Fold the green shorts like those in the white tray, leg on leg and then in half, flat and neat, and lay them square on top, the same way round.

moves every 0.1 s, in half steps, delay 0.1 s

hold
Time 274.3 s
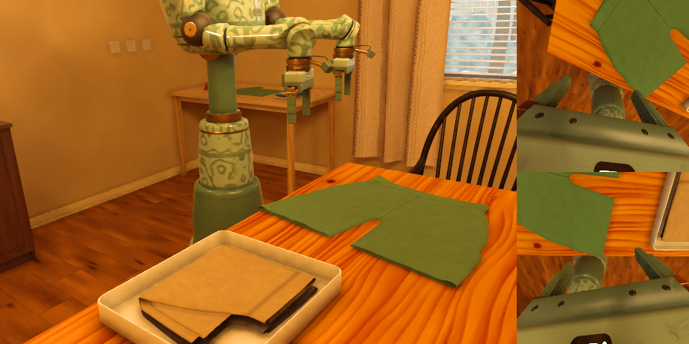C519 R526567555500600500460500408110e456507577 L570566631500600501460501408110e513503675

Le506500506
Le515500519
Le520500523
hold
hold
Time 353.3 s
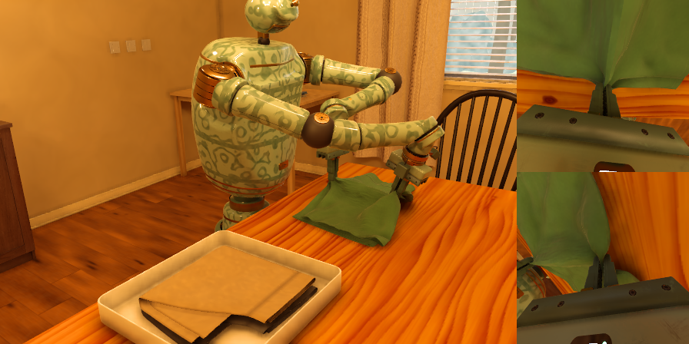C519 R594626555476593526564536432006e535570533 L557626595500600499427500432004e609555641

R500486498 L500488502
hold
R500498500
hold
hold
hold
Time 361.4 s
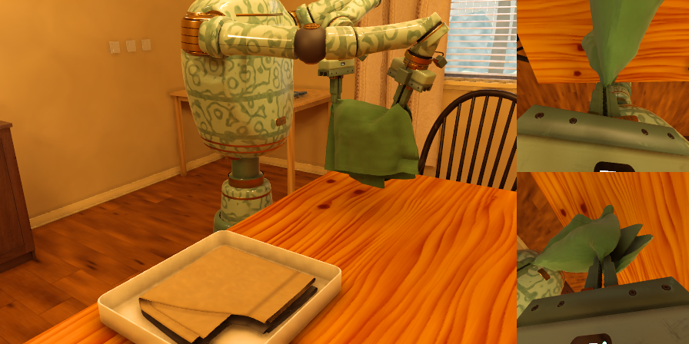C519 R591563553478594527559535427006e531516535 L557563595500600500422500437004e596479648

hold
hold
hold
hold
hold
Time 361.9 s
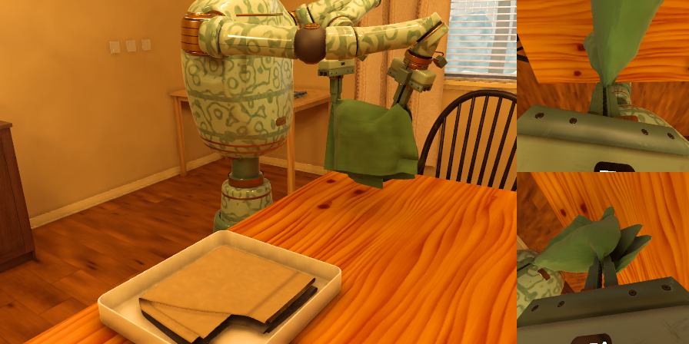C519 R591563553478594527559535427006e531516534 L557563595500600500422500437004e596479648

hold
hold
hold
hold
hold
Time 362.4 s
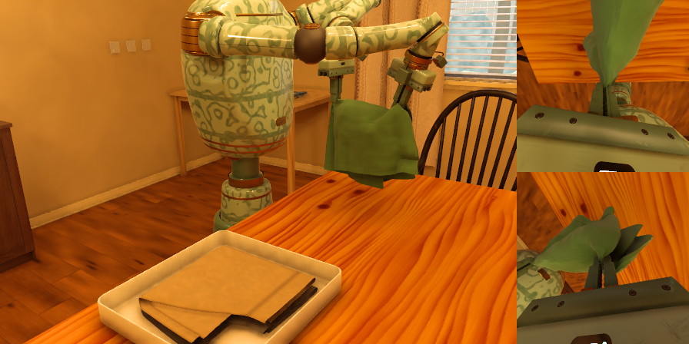C519 R591563553478594527559535427006e531516534 L557563595500600500422500437004e596479648

hold
R498498496500504500500 L504498502500504500500
R497498492502508500500 L510498503500508500500
R497498490502510498500 L512498501500510498500
R497498486500510498500 L512498499500510498500
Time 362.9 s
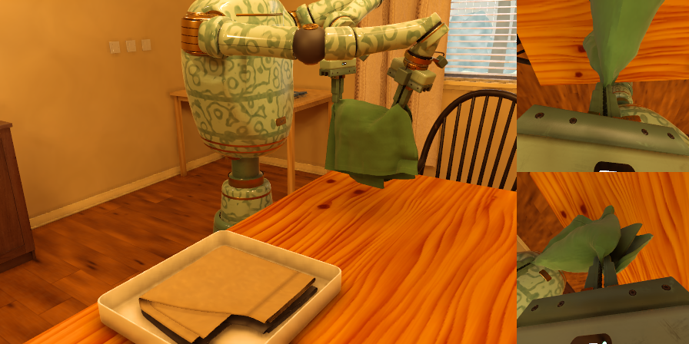C519 R591563552479593529556536425006e530516533 L559563595500600500420500440004e596479649

R497498486500512500500 L514498499500512498500
R497498486502512500500 L516498499502512498500
R497498486502512498500 L518498499502512498500
R499498484502514498500 L520498497500514498500
R499498484502514498500 L522498498500516498500
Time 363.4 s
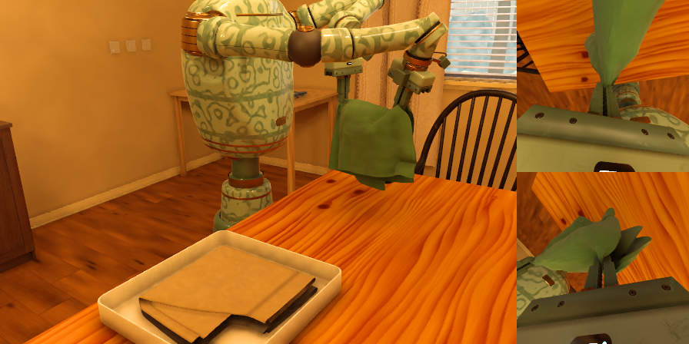C519 R590563548485593533547536419005e527518527 L564563594502600501413502451004e598481651

R499498482500516498500 L522498496502516498500
R499498480500516498500 L524498494502516498500
R499498480502516498500 L527498492500516498500
R499498480502518498500 L527498490500516498500
R501498480500518496500 L529498488500516496500
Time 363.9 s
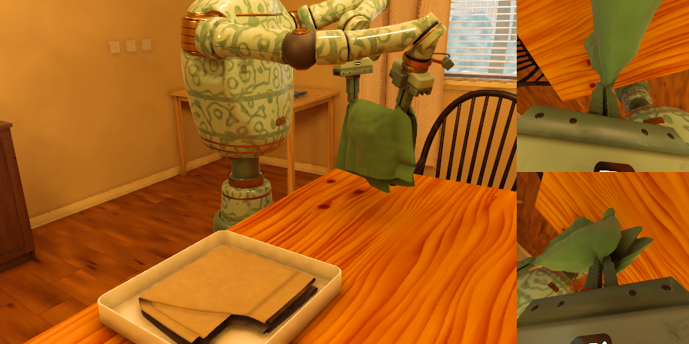C519 R590563543491593535535536414005e524518523 L571563593504600501407504464004e599483653

R501498478500518496500 L531498486500518496500
R502498476500518496500 L533498486500518496500
R506498476500518496500 L537498484500518494500
R506498476500518496500 L539498483500518494500
R506498476500518496500 L541498481500518496500
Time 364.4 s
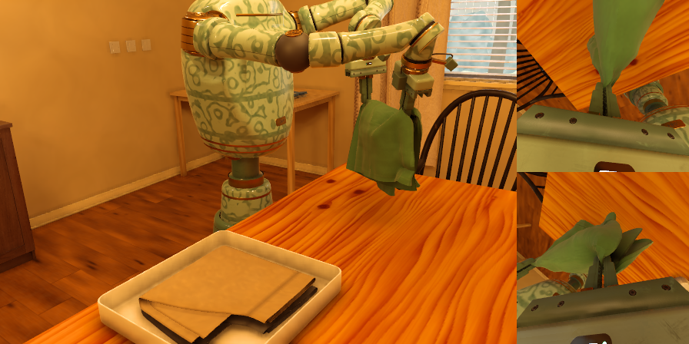C519 R591563536500593536521536409005e519519517 L581563589508600501402508481004e600486653

R508498476502518496500 L541500481500518496500
R508498476500518494500 L541500483500520494500
R508498476500520494500 L541498481500520494500
R508498476500518496500 L540498479500518494500
R508498476500518496500 L542498479498518494500
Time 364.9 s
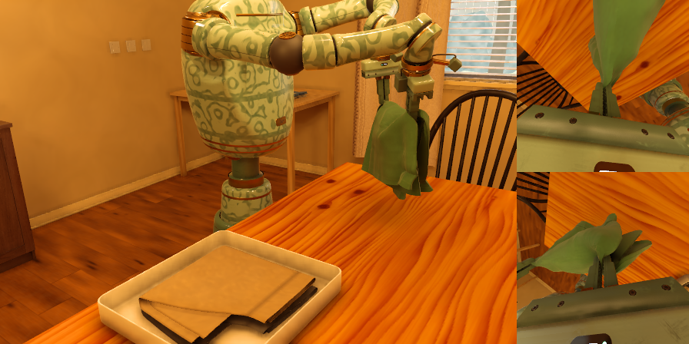C519 R594563529511593536506536407005e516520514 L593563583512599500401512499004e601490651

R509498479498518494500 L542498479498518496500
R509498481498518494500 L542498477498516496500
R509496479498518494500 L542498475498516494500
R509498479500516494500 L540500475498516494500
R509498481500516496500 L538498473498518494500
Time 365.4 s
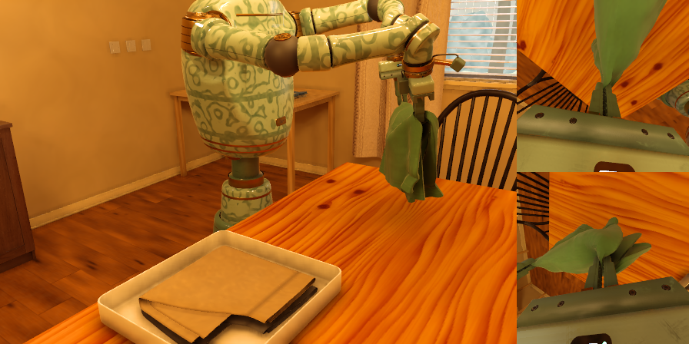C519 R597563523523592533491535407005e513521511 L606563576517598497403517516004e601495648

R511498481498518496500 L538498475498518494500
R511498483498516496500 L538498477498516494500
R509498485498514496500 L538498475498514494500
R509498483498514494500 L536498474496514496500
R511498483498514494500 L536498476496514496500
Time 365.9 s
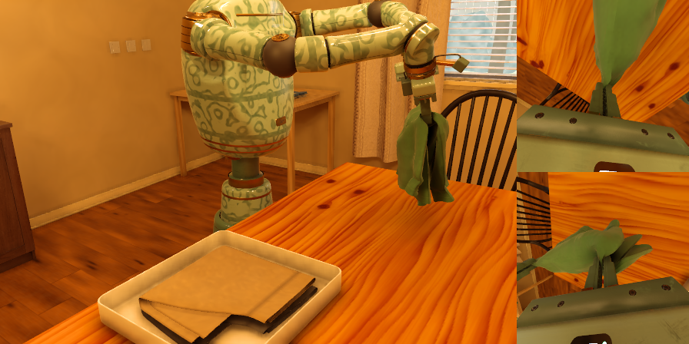C519 R600563518530591528480535408005e512521510 L616563569521598494407522529004e601499644

R511498485498514496500 L534498476496514496500
R511498487498514496500 L532498476498512496500
R509498489498512496500 L532498478498512494500
R509498487498512496500 L530496478496512494500
R509498489498512496500 L528498478496512496500
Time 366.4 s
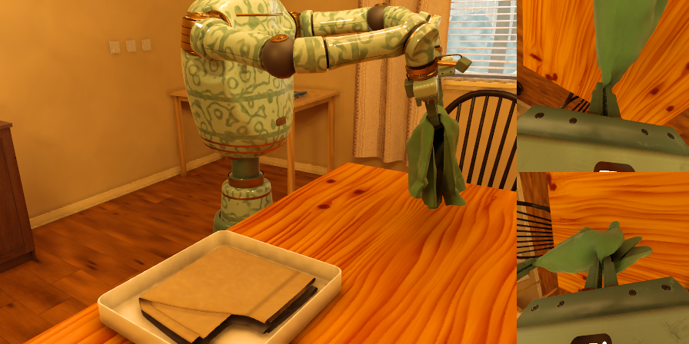C519 R603563514537590523470535411005e511521509 L626563563523597489412526540004e600503640

R509498489498512498500 L527498480498510496500
R509498491498510498500 L525498480498510496500
R509498491498510496500 L523498482496510496500
R509498491498510496500 L521498483498510496500
R507498492498508498500 L521496483498508498500
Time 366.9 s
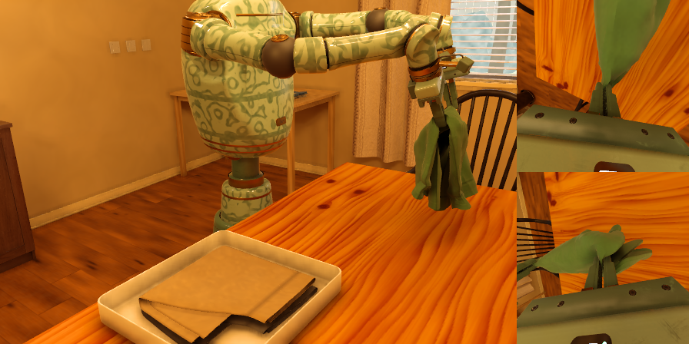C519 R606563511541589517462534414005e512521510 L633563557525596485417529548004e598506634

R506496494498508498500 L519496483498508498500
R506496494498508498500 L515498487498506496500
R502498496500504498500 L506498494498504498500
R500498500 L502498500
hold
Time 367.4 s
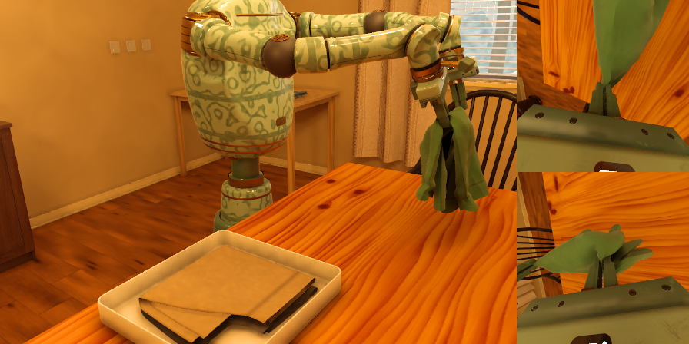C519 R608563509544589514457534416005e512521510 L637563554525595483421531553004e595508630

hold
hold
hold
hold
hold
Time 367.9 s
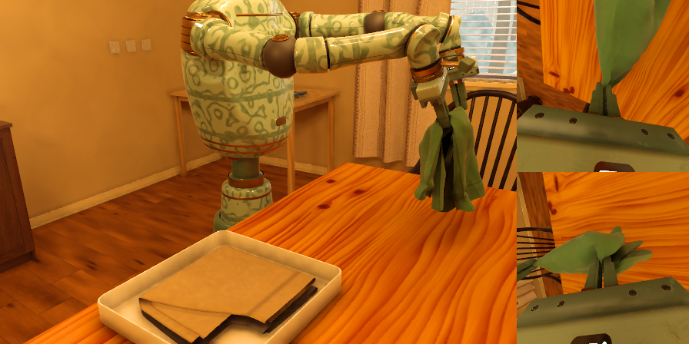C519 R608563509544589514458534416005e512521510 L637563554525595483421531553004e595508630

hold
B499497500
B498492499
B498486499
B497481499
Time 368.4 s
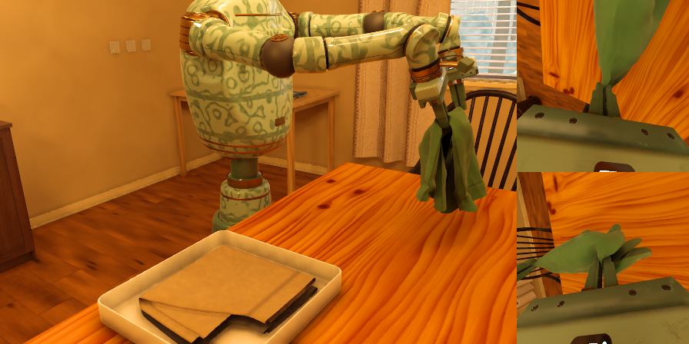C519 R605563507544589514457534416005e510521508 L635563551525595482421531553004e593508627

B496476499
B495472498
B494468498
B493464497
B492460497
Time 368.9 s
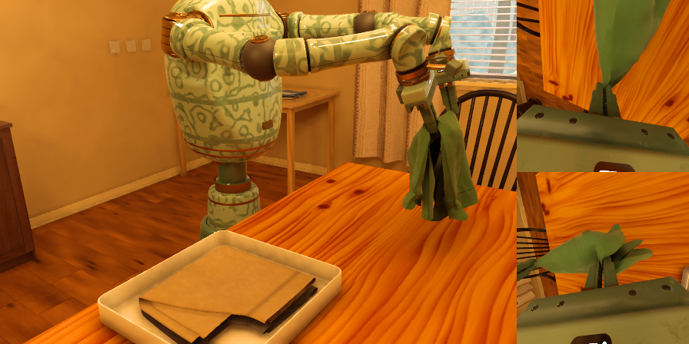C519 R595563495544589514457534416005e500521498 L625563540525595482421531553004e584508618

B492457497
B491454497
B491451497
B490449497
B490448497
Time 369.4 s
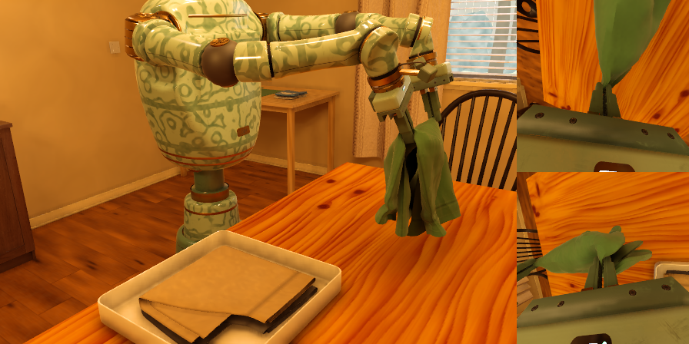C519 R575563475544589513456534417005e481521480 L605563519525595482422531554004e567508598

B490447496
B490445496
B490445497
B490445497
B490447496
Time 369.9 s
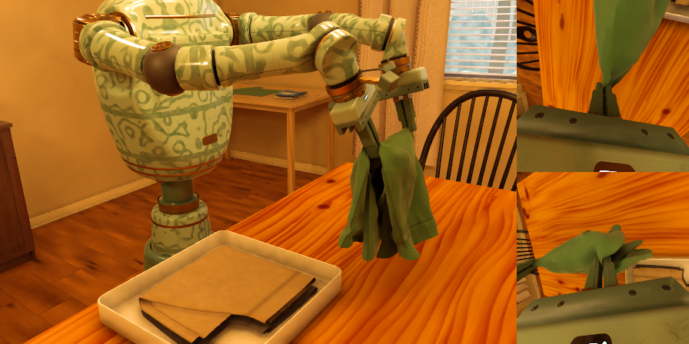C519 R548563450544589513455534418005e453521454 L579563493525595482423531556004e540508571

B490448496
B490450497
B491451497
B491454497
B492457497
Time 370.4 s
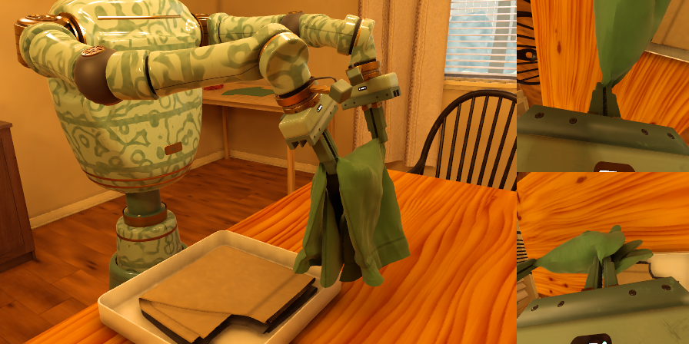C519 R528563431544589512454534418005e435521438 L560563474525595482423531556004e524508554

B493461497
B493465498
B494469498
B495473498
B496478498
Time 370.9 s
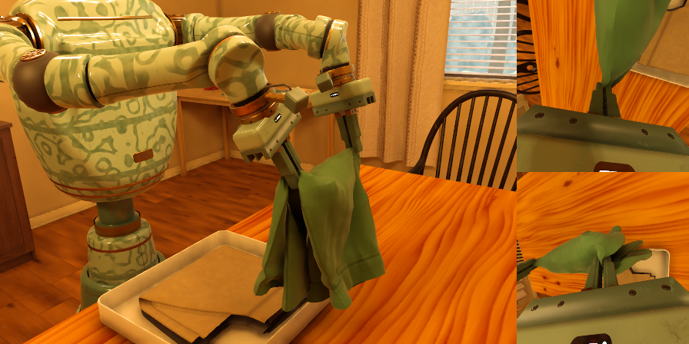C519 R511563415545589512453534419005e416521421 L543563458524595481424531557004e506508536

B497483499
B498487499
B499493500
hold
hold
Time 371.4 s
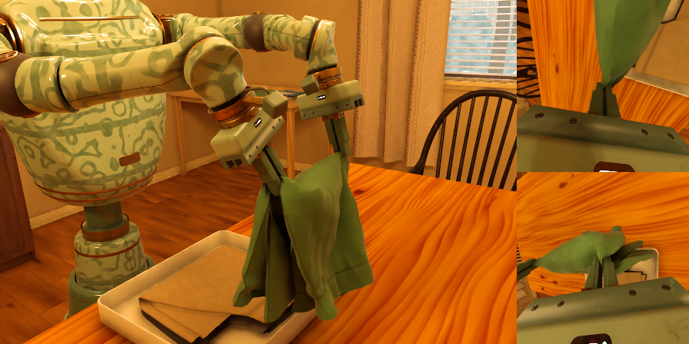C519 R506563410545589512453535419005e411521417 L539563453524595481424531557004e501508532

hold
hold
hold
hold
hold
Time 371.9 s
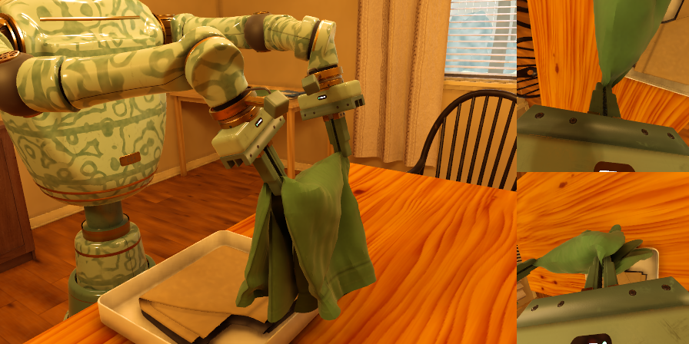C519 R507563410545589512453534419005e411521417 L539563453524595481424531557004e501508532

hold
hold
hold
hold
hold
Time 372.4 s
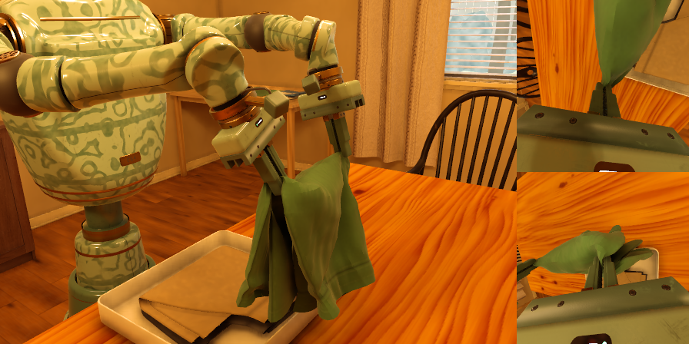C519 R507563411545589512453534419005e411521417 L539563453524595481424531557004e501508532

hold
hold
hold
hold
hold
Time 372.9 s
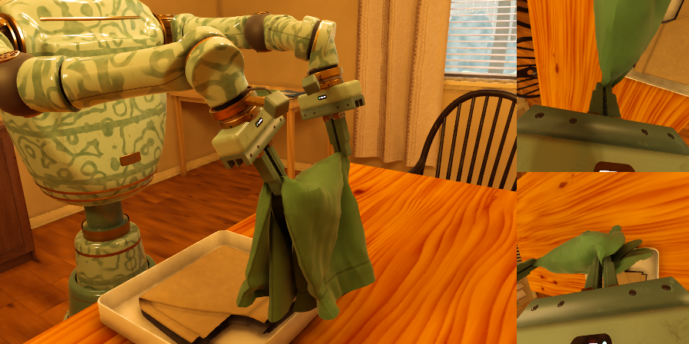C519 R507563411545589512453534419005e411521417 L539563453524595481424531557004e501508532

hold
hold
hold
hold
hold
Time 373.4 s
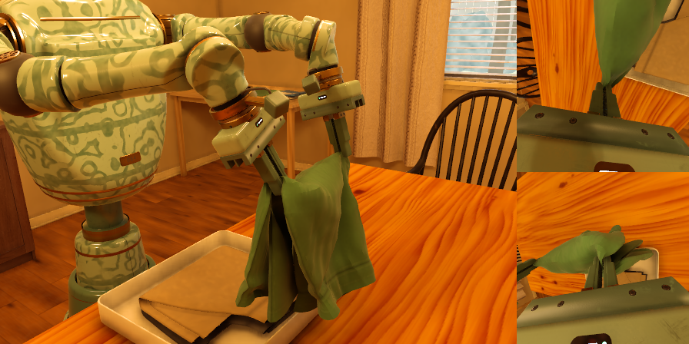C519 R507563411545589512453534419005e411521417 L539563453524595481424531557004e501508532

hold
hold
hold
hold
hold
R506504494498500498500 L506504494498500498500
